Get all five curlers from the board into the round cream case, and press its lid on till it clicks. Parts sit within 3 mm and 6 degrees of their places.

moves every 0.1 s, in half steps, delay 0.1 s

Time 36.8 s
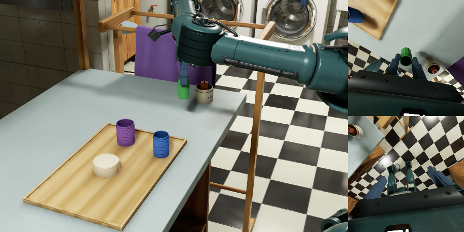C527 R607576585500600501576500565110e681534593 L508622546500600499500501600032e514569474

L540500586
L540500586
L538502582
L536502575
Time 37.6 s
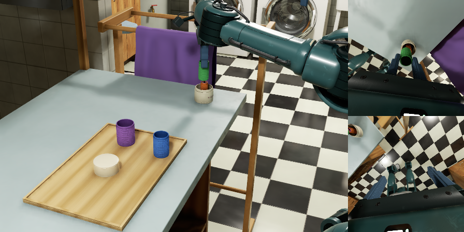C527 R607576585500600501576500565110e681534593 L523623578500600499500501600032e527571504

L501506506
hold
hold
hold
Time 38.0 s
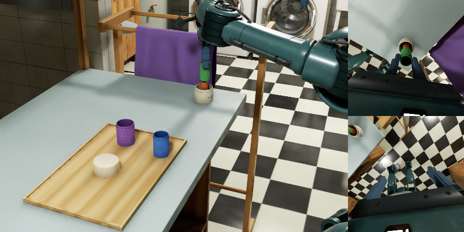C527 R607576585500600501576500565110e681534593 L524624579500600500500500600032e527571504

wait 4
L498506499
L498512499
L500512500
L500512500
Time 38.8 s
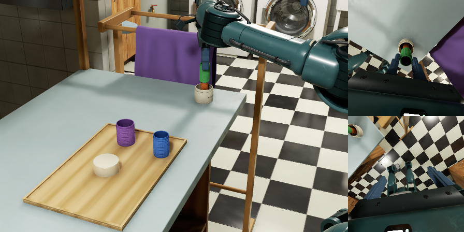C527 R607576585500600501576500565110e681534593 L523626579500600500500500600032e527572504

L500514500
L500516500
L500522500
L500528500
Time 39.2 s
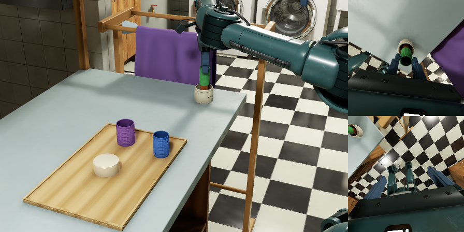C527 R607576584500600501576500565110e681534593 L523630579500600500500500600032e527574504

L500534500
L500538500
L500536500e500510500
L500530500
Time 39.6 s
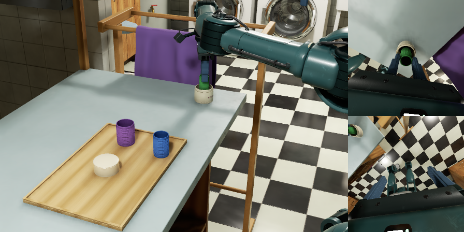C527 R607576585500600501576500565110e681534593 L523638579500600500500500600032e527577504

L500522500
L501516498
L500508500
hold
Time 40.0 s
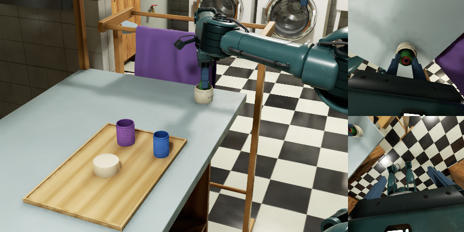C527 R607576584500600501576500565110e681534593 L523642579500600500500500600032e527578505

L500500500
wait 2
L500500500500500500510
L500500500500500500509
hold
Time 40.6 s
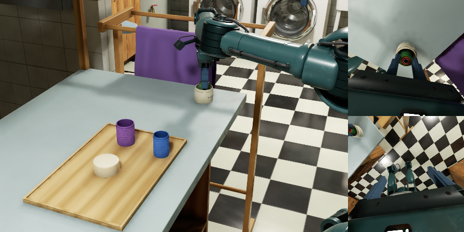C527 R607576584500600501576500565110e681534593 L523642579500600500500500600038e527579505

hold
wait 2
L500492500
L499484497500500500504
L496466488
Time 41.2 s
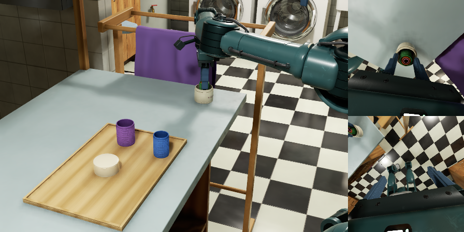C527 R607576585500600501576500565110e681534593 L523641579500600500500500600041e526578504

L491454474500500500503
L481458453
L473470433
L468484415
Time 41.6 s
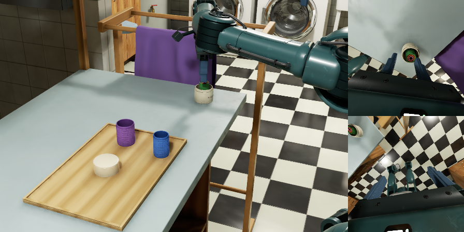C527 R607576585500600501576500565110e681534593 L520632571500600500500500600047e520573494

L465496406498500499504
L463500399
L461500398
L461500401
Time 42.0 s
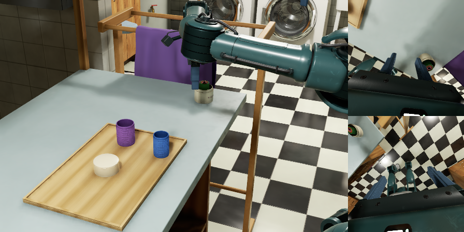C527 R607576585500600501576500565110e681534593 L512631549500600500500500600051e513572472

L463500399500500500504e490500401
L463500399e497498401
L463500402
L463500402498500499500
